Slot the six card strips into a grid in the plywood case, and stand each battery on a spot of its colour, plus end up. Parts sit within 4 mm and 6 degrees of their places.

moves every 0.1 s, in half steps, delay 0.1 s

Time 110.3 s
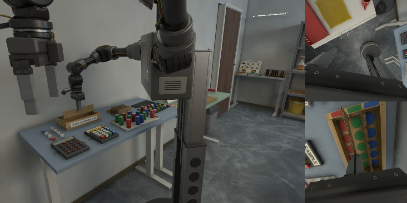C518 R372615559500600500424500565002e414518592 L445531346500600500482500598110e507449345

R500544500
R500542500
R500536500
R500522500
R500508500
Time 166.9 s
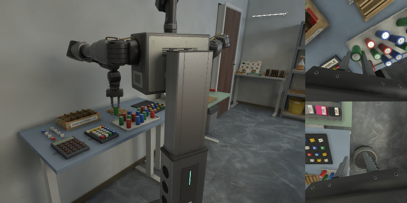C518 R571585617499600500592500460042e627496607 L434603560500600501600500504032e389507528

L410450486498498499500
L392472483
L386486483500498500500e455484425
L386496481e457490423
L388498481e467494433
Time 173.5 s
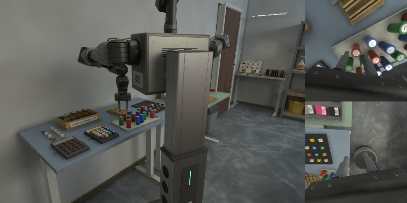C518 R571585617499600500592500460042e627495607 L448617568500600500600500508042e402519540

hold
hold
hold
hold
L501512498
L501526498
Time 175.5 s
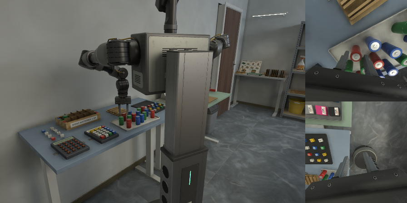C518 R571585617499600500592500460042e627495607 L449623568500600500600500508042e403524540

hold
L500500500
hold
hold
L500496500
L500476500
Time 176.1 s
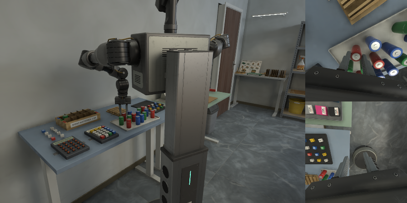C518 R571585617499600500592500460042e627495607 L448623568500600500600500508032e403524540

L500450500
L498420499e493438502
L490400497e485418495
L468400490
L442414479
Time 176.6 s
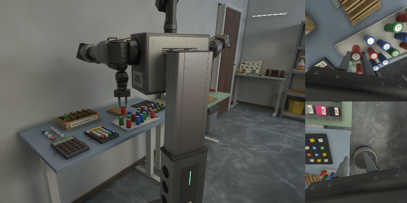C518 R571585617499600500592500460042e627495607 L446604567500600500600500508032e399510538

L413442470
L395464467
L386486464
L386496464
L386498464e446494414
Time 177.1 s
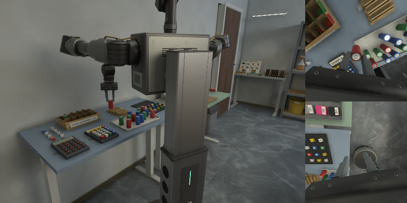C518 R571585617500600500592500460042e627495607 L422596559501600500600499508032e382504519

L388498462e453488416
L388498462
L384500461
L386500464
L386500464
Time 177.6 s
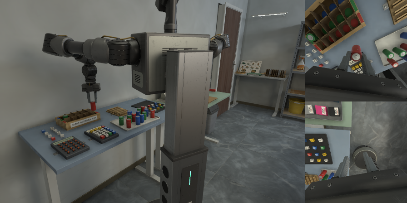C518 R571585617499600500592500460042e627495607 L394596549501600500600499508032e372503498

L388500464
L388502464e485498443
L391508466e489500455
L397516467e493506468
L424524476
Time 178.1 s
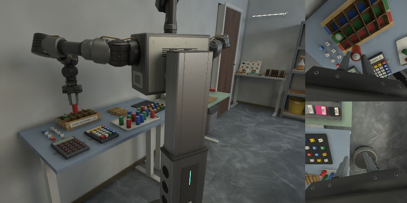C518 R571585617499600500592500460042e627495607 L367598540501600500600499508032e369504485

L453528483
L479520493
L494508498
hold
hold
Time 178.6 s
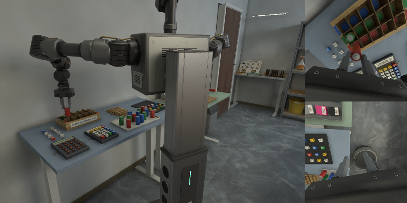C518 R571585617499600500592500460042e627495607 L361602538500600500600500508032e369506484

hold
hold
L500522500
L500544500
L500566500
L500574500
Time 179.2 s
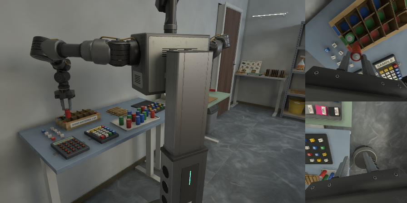C518 R571585617499600500592500460042e627495607 L361607538501600500600499508032e369510486

L500566500
L500546500
L502522501
hold
hold
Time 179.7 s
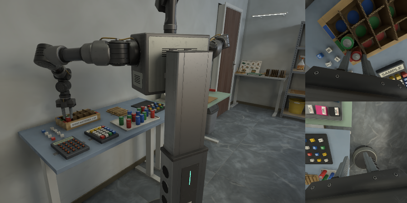C518 R571585617500600500592500460042e627495607 L361620538500600500600500508032e370516488

hold
hold
L500500500500500500510
hold
hold
hold
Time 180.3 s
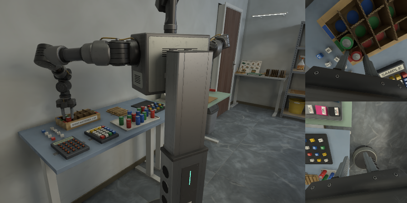C518 R571585617499600500592500460042e627495607 L361620538500600500600500508042e370516488

L500488500
L501468498e499474491
L510448501
L530438503
L559444506500502500500
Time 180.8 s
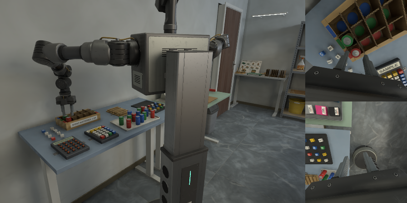C518 R571585617500600500592500460042e627495607 L363611538500600500600500508042e369510486

L585460510
L603478514500504500500
Re500500500 L610490516e508494534
L613496515500504500500e511496543
L615500515500504500500e516498555
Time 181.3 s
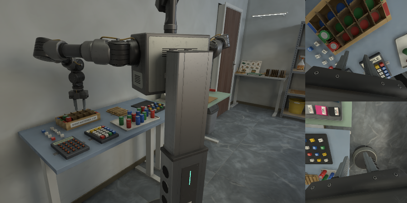C518 R571585617500600500592500460042e627495607 L387605542500600501600500505042e370508491

L615500513498504499500
L615500513
L613500515501504498500
L613500515501504498500
Re500502500 L615502515501504498500e546506588
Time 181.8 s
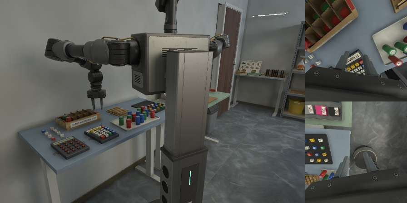C518 R571585617500600500592500460042e627495607 L415606546500600500600500502042e376509508

L613502515500504500500
L609506514500504500500
L603514512
L587524509
L565532506500502500500
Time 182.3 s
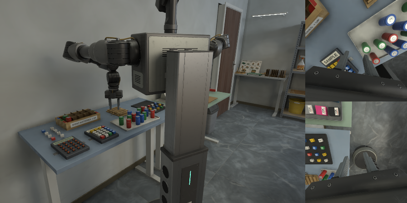C518 R571585617499600500592500460042e627495607 L441608550500600500600500500042e390513530

L541540503
L521544500
L509536499
L503518499
hold
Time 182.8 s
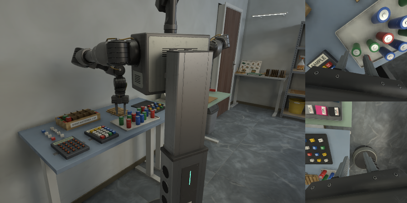C518 R571585617500600500592500460042e627495607 L447617550499600500600501499042e395521534

L500500500
hold
L500502500e499494502
L499514502
L499526502
L500532500
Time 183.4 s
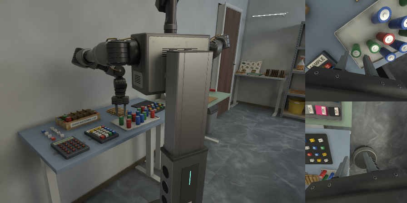C518 R571585617499600500592500460042e627496607 L447619550499600500600501499042e396522534

L499528497
L498516499
hold
L500500500
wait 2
L500500500500500500478
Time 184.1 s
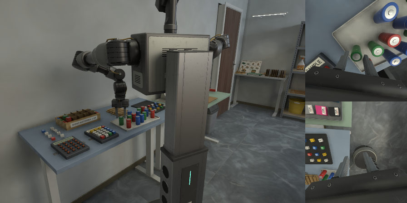C518 R571585617499600500592500460042e627496607 L447623550500600500600500499042e396525534

hold
hold
hold
L500488500
L500466500
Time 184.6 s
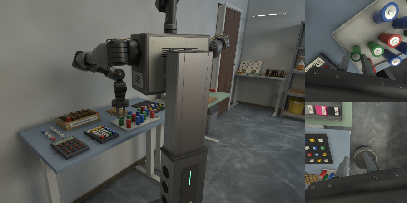C518 R571585617499600500592500460042e627496607 L447623550499600500600501499032e396525534

L500438500
L498412499
Re500500500 L483402501e481416488
L460408502e466416468
L432428504498498499500
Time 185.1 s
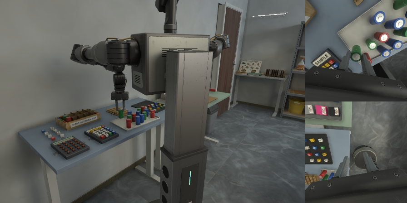C518 R571585617499600500592500460042e627496607 L445605551499600501600501499032e392509532

L408450505
L391472505500496500500
L385488506500496500500
L384496507500496500500
L384498507500496500500e463492432
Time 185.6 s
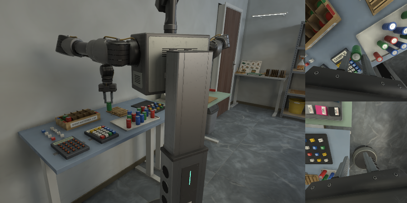C518 R571585617500600500592500460042e627496607 L421596551500600500600500501032e379503513

L386498508502496501500
L384498507502496501500
L385500505501496503500
L385500506499496502500
L387500506499496502500
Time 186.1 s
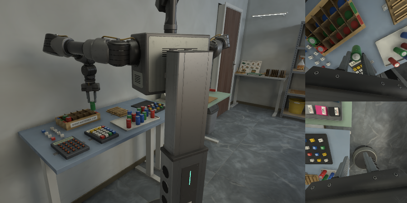C518 R571585617499600500592500460042e627496607 L393596553500600500600500505032e373503500

L386500508500496500500e495494484
L389506507
L393512508501498503500
L413520504
L440528504
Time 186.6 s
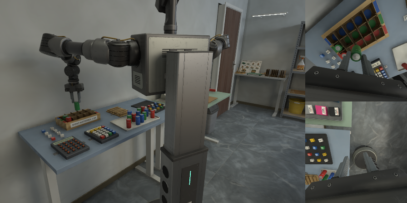C518 R571585617499600500592500460042e627496607 L366598554500600500600500507032e373504499

L470526503
L489514501500500500500
hold
hold
hold
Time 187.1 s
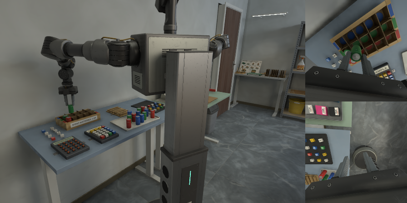C518 R571585617499600500592500460042e627496607 L360602554500600500600500507032e373506500

L502522501
L502546501
L500568500
L500572500
L500564500e507536519
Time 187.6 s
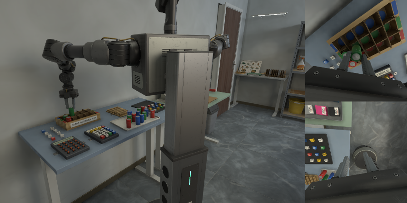C518 R571585617499600500592500460042e627496607 L360611554500600500600500507032e374514502

L500548500e508522513
L500522500e503510509
Le500506500
hold
L501500498
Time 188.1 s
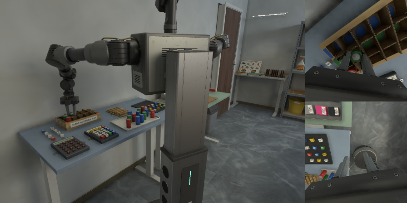C518 R571585617500600500592500460042e627495607 L360620554500600500600500507032e375517504

hold
L500500500500500500510
hold
hold
hold
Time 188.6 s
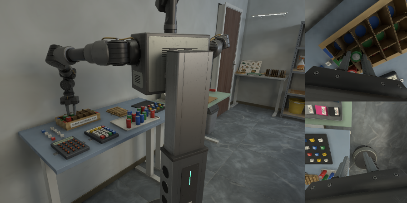C518 R571585617499600500592500460042e627495607 L360620554500600500600500507041e375517504

hold
hold
L501486498
L501464498
L514444502
L537436510
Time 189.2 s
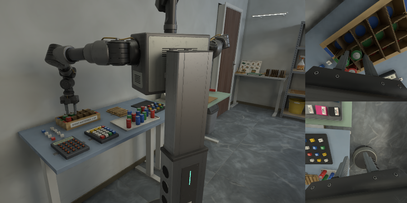C518 R571585617500600500592500460042e627495607 L360616554500600500600500507042e374513502

L568444517
L595462524e504472514
L614482526
L621492528
L619498527
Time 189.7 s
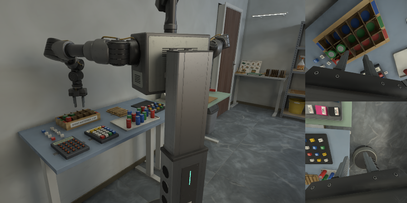C518 R571585617500600500592500460042e627495607 L380606559500600501600500507042e375508506

L619500527
L619500527e534502559
L619500527e538500565
L619500527
L619500527
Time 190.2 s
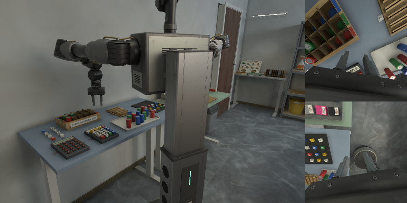C518 R571585617500600500592500460042e627496607 L409606566500600500600500507042e383510521

L621500528
L617500527
L617502527e569508572
L617506527e578508573
L614516526e581516568
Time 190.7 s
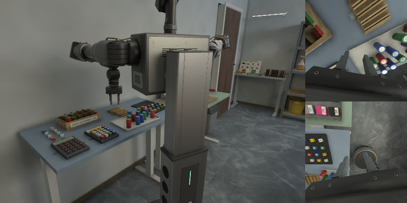C518 R571585617500600500592500460042e627496607 L438606574500600500600500507042e399512539

L603532524
L578546518
L543552509
L516540503
L503522499
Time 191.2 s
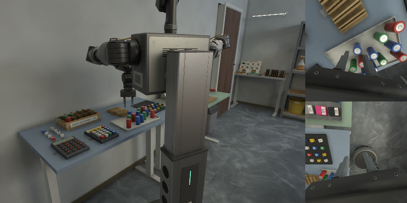C518 R571585617499600500592500460042e627496607 L457615579500600500600500507042e413521548

L500506500
hold
hold
L500512500
L500526500
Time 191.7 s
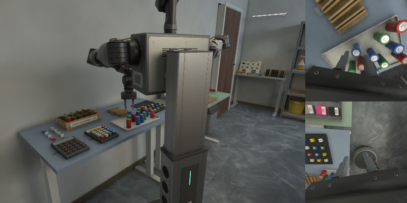C518 R571585617499600500592500460042e627496607 L458617579500600500600500507042e413522548

L500532500
L500528500
L500516500
hold
L500500500
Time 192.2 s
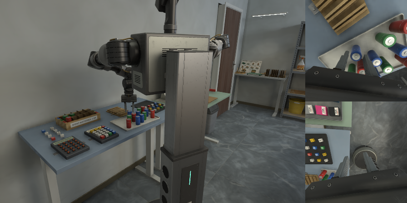C518 R571585617499600500592500460042e627496607 L458623579500600500600500507042e414526548

hold
hold
L498500499500498500478
hold
hold
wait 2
